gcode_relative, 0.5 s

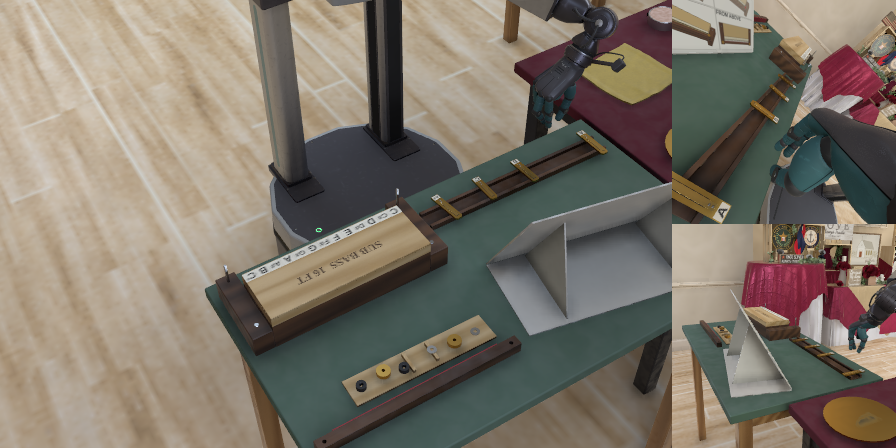R 586 165 77, 0 -1 -100, -1 -100 1, 20, tips 15 30 122, 24 65 123, 6 65 123, -8 31 78, -19 32 70. Base. Camera 1743 -938 1334, -64 30 -71, 48 87 -7

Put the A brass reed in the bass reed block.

G91 G1 X6.6 Y59.7 Z-6.0 A-0.2 B0.2 C0.2 S19.4
